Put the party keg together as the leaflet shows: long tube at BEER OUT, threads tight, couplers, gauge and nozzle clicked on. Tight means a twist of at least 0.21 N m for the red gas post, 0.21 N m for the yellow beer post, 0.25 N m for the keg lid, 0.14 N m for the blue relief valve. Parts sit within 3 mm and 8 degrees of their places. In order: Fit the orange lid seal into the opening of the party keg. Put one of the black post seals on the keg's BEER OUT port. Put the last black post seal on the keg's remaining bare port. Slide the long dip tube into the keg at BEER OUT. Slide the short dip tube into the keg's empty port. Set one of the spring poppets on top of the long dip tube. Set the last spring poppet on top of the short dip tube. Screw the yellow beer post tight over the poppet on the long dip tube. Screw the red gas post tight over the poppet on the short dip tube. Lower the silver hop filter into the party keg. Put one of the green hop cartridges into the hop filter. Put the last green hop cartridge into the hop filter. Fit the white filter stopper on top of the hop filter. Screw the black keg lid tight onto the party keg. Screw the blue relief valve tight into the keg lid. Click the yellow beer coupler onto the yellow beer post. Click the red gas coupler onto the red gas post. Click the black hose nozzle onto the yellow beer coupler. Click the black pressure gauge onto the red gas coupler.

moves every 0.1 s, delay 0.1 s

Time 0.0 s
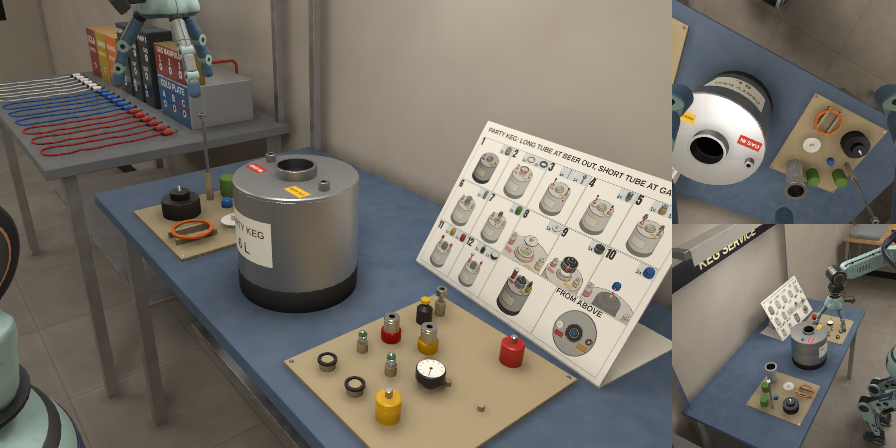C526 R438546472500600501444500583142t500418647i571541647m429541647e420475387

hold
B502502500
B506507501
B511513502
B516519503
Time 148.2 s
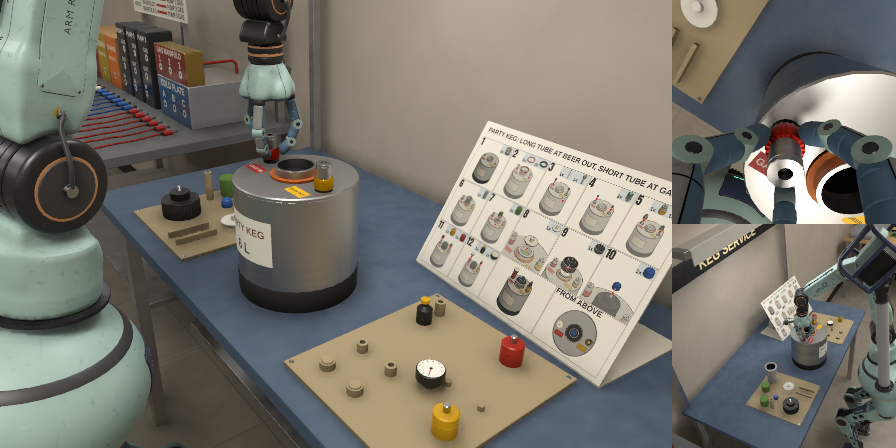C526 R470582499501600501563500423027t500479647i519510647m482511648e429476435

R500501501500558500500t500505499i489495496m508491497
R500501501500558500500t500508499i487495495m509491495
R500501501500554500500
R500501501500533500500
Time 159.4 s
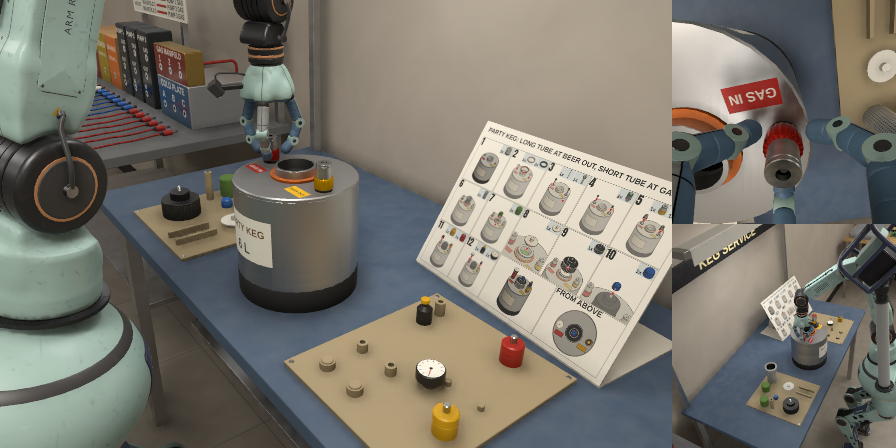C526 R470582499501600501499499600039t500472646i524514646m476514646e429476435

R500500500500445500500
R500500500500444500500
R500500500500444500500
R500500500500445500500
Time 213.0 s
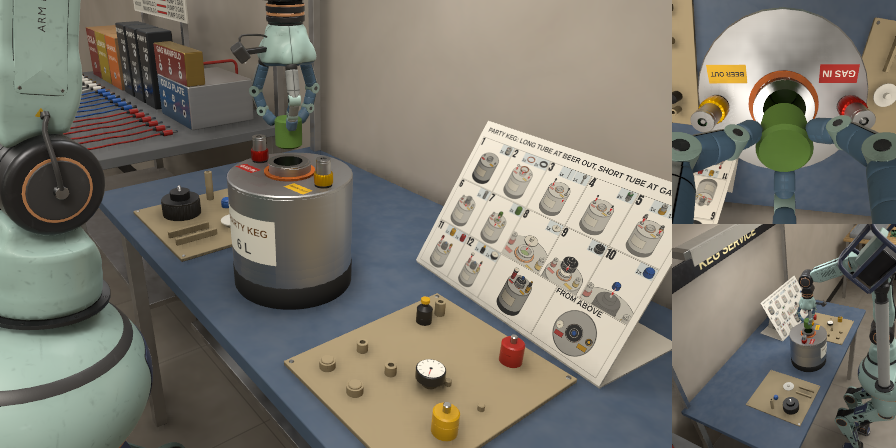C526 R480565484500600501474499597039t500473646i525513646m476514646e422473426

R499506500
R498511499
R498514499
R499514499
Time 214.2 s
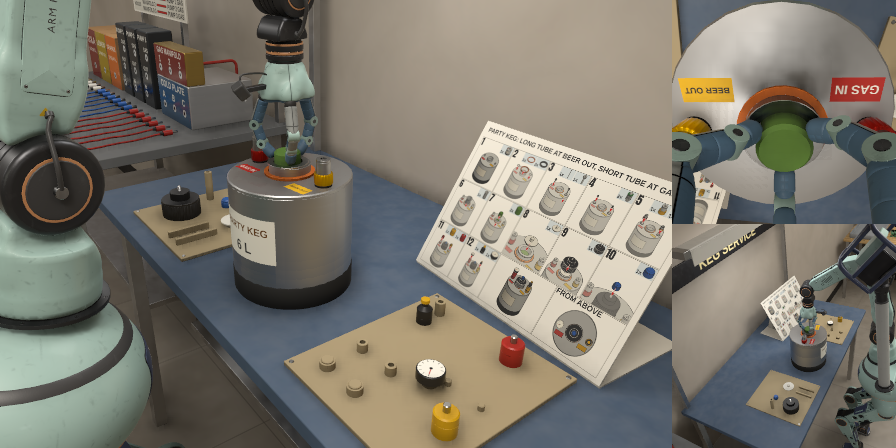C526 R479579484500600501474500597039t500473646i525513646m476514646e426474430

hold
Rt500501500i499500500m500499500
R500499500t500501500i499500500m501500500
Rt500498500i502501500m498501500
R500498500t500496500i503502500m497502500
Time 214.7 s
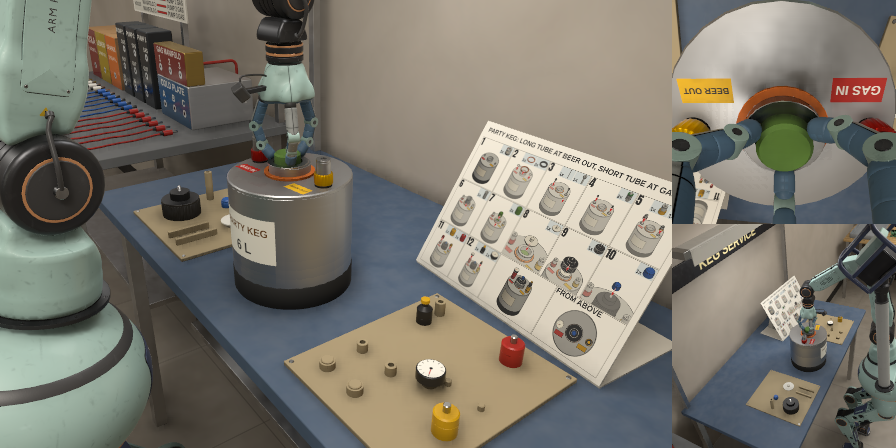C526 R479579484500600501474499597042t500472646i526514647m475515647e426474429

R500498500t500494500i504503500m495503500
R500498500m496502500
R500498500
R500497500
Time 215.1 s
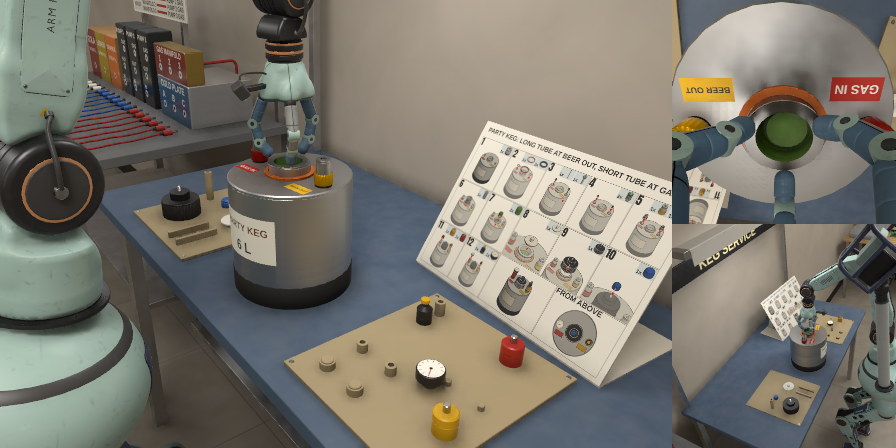C526 R479578484500600501474499597052t500466646i530517647m471517647e426474429

R500497500
R500497500
hold
hold
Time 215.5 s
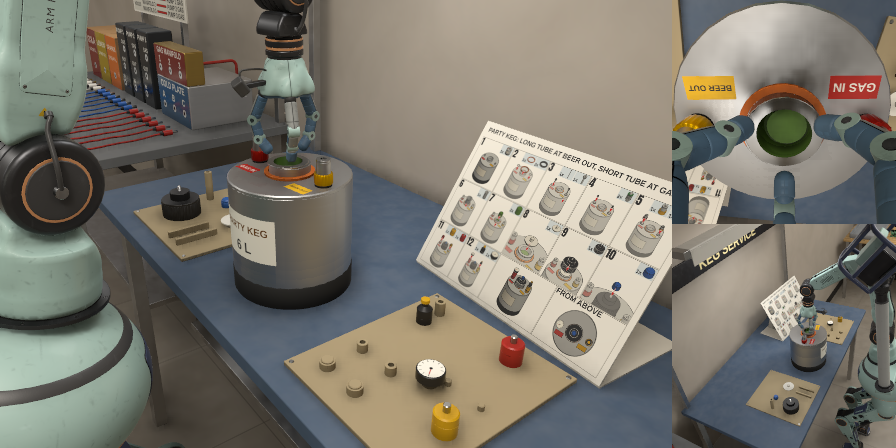C526 R479577484501600501474499597053t500466646i530517647m470518647e425474429

hold
R499493501t500512500i489494500m510493500
R497486504
R491479515t500503500i497499499m502499499
R484475526t500509497i487493495m513493495
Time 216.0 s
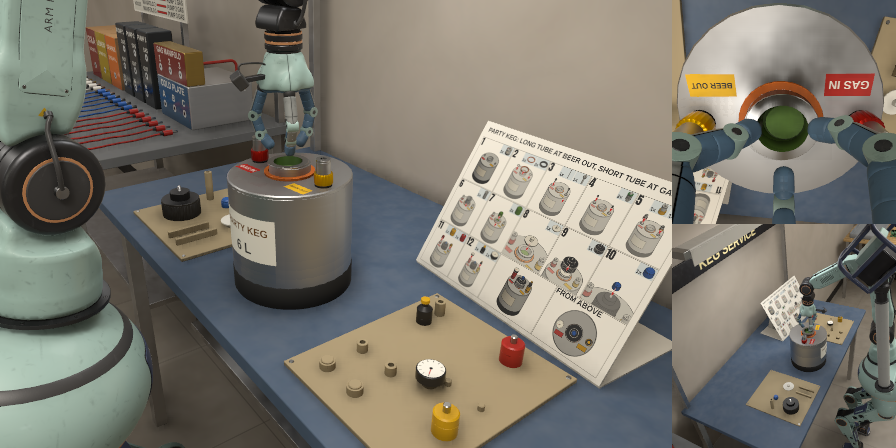C526 R479574485501600501474500597037t500474647i523513647m476513647e424474428

R477480536t500501500i498499499m502499499
R473489542500501500500t500511496i486492494m513492495
R472498544500502500500t500518492i479487487m521488488
R472506545500503501500t500521489i475485483m525486484
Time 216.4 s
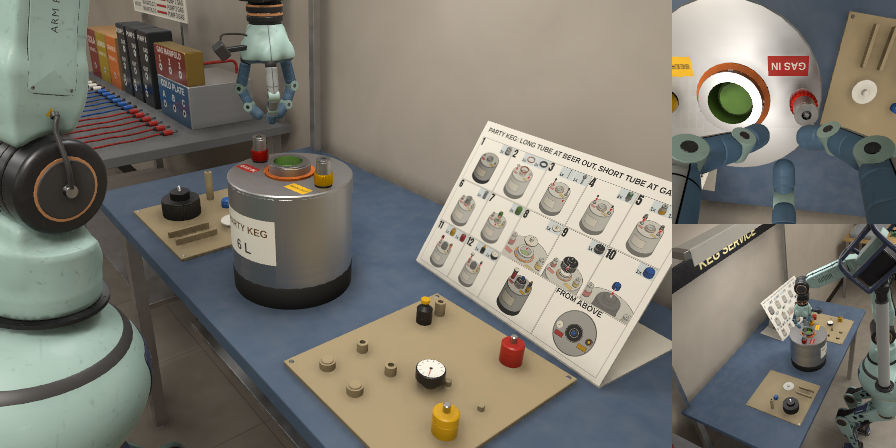C526 R469566499501600500475500597023t500479645i516509645m484509644e425474430

R473514543501503501500t500492504i510506506m490506505
R473522542501503501500i514509508
R475529538501503500500
R478535535501503500500m494504503
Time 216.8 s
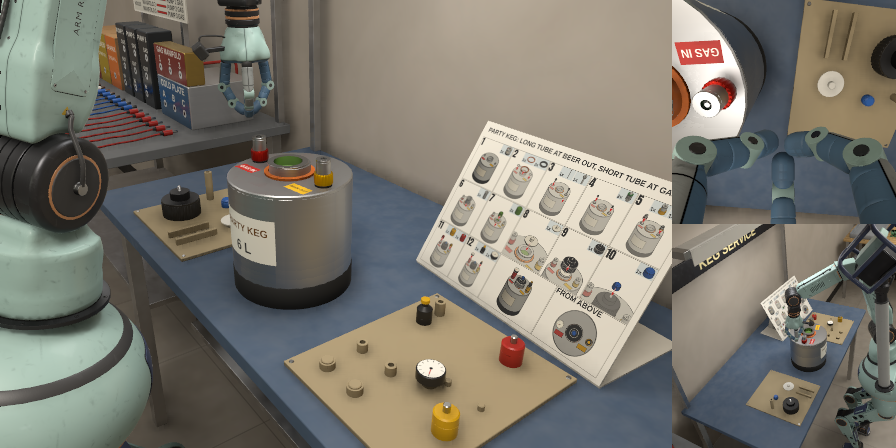C526 R457571518501600500479500598015t500483645i512507644m487507644e428477442

R481540530501504501500
R484544526501504501500
R487547521501503500500
R489551516501503500500
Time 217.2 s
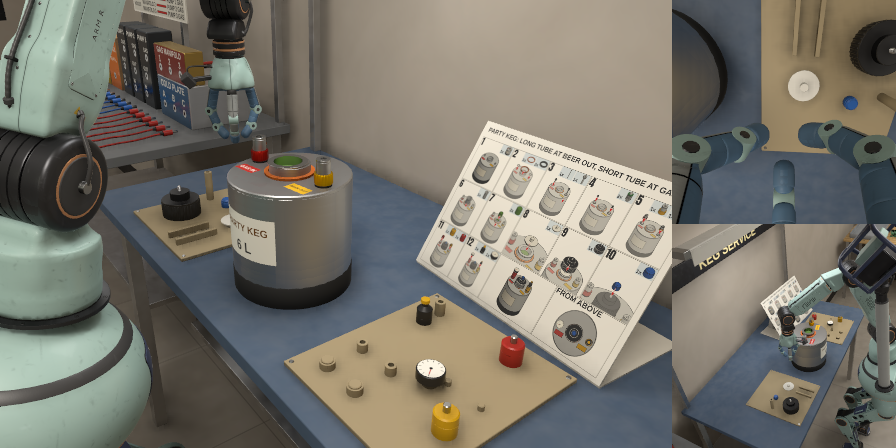C526 R448587532501600500484500599028t500478646i519511646m481511647e430484457

R492553512501503500500
R495553509501502500500
R497551505
R498546502501501500500
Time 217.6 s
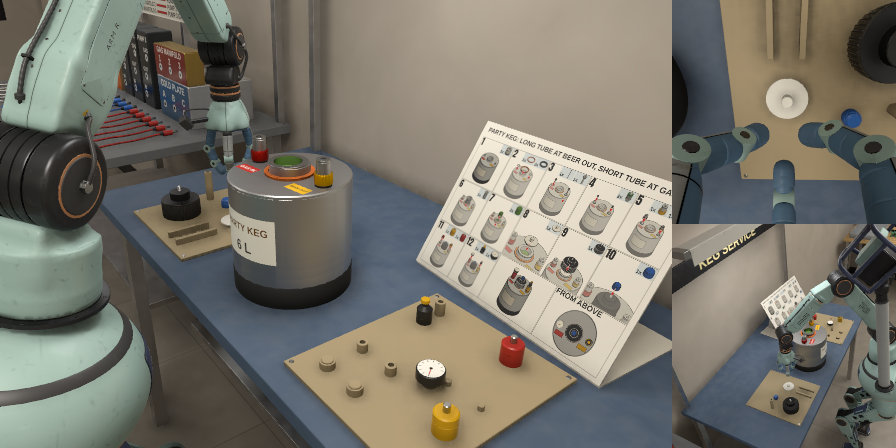C526 R444610538501600500488500599028t500478646i519511646m481511647e432493471

R500534500
R500521499
R500509500
hold
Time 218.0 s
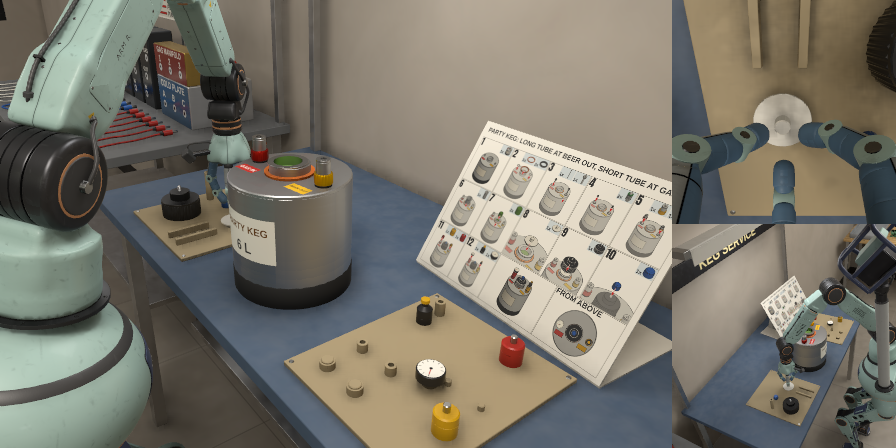C526 R443625538501600501489499599028t500478646i519511646m481511647e434500478

R501500500
hold
hold
hold
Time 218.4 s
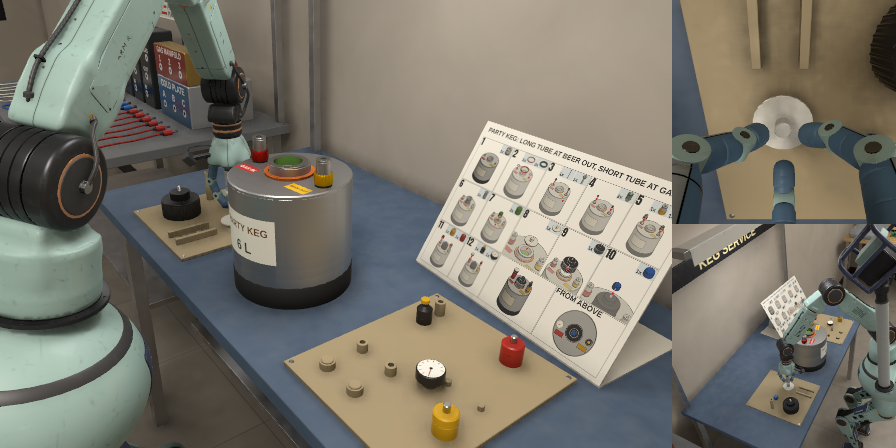C526 R444626538501600501489499599028t500478646i519511646m481511647e434500478

R500504500
R500509499
R500511499
R500511499
R500510500
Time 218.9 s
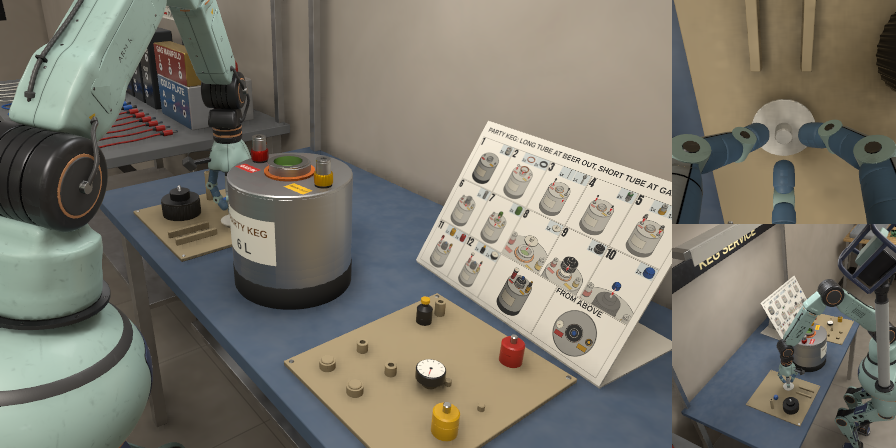C526 R444629538501600501489499599028t500478646i519511646m481511647e434502480

R500508500
R500504500
hold
hold
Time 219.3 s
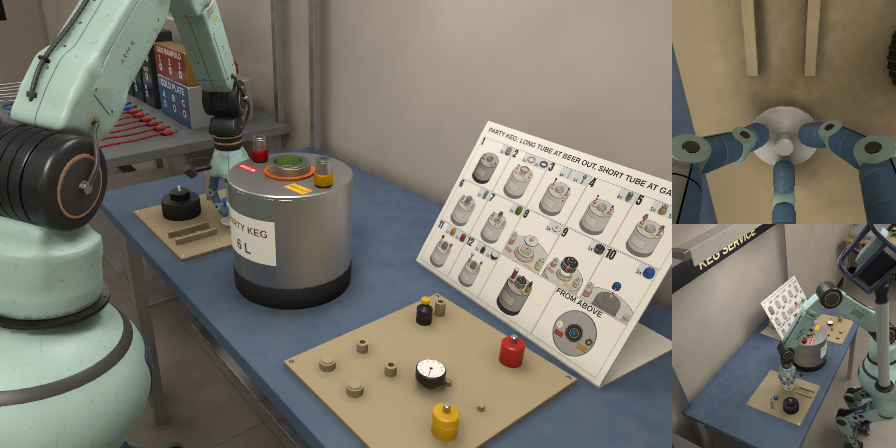C526 R444632538501600501489499599028t500478646i519511646m481511647e435504481

Rt500508500i493496500m507496500
hold
hold
hold
Ri498499500m502499500
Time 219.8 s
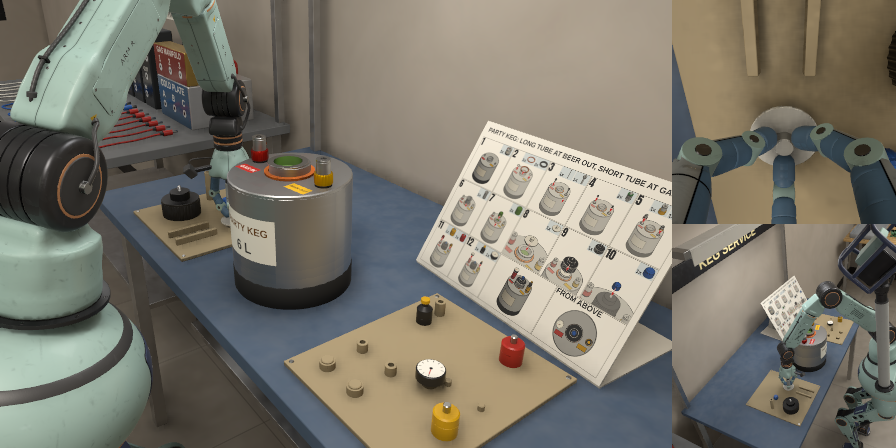C526 R444632538501600501489499599014t500485647i513507646m486508647e435504481

Rt500502500i497499500m504498499
Rt500503500i496499500m505497499
Rt500504500i495498500m506497498
Ri495498499m507496497
Rt500504498i494498497
Rt500504497i494498496m507496496
hold
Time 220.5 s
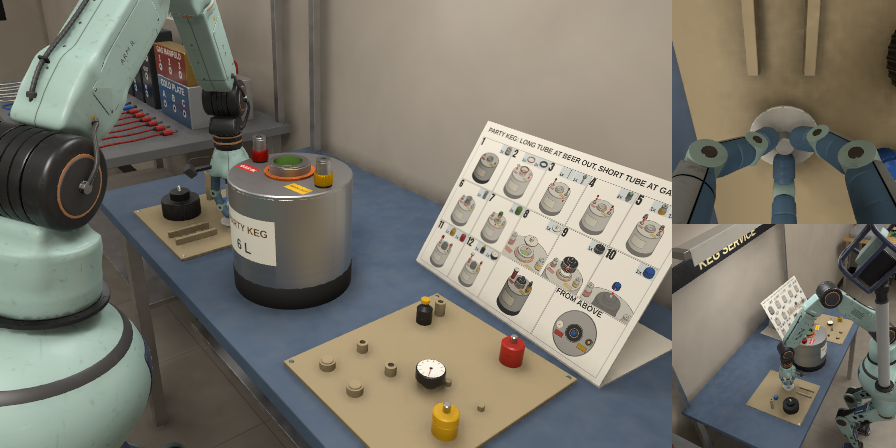C526 R444632538501600501489499599012t500487647i512507648m488507647e435504481

R500500500
R500494500
R500485500
R500472500
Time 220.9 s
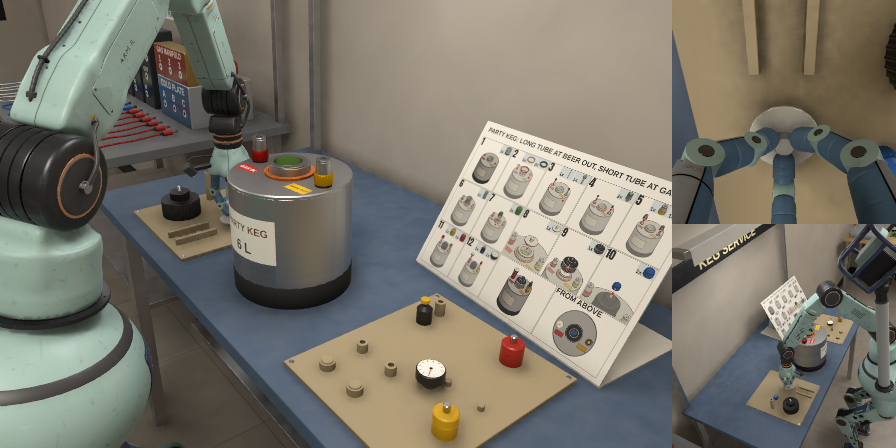C526 R444630538501600501489499599012t500487647i512507647m488507647e434503481

R501460499
R503452496
R505450494499499500500
R507450491499498500500
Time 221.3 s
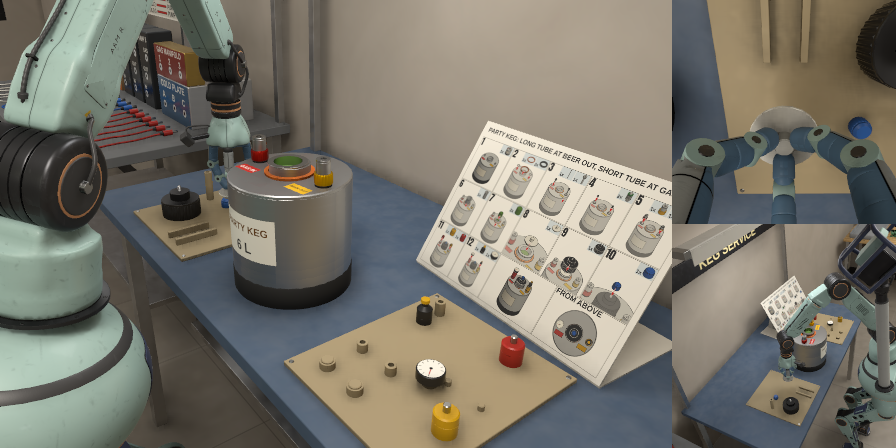C526 R445612537501600501489499599012t500487647i512507647m488507647e433495472

R508450488500498500500
R510451484500498501500
R512453482499497501500
R515456479499497500500
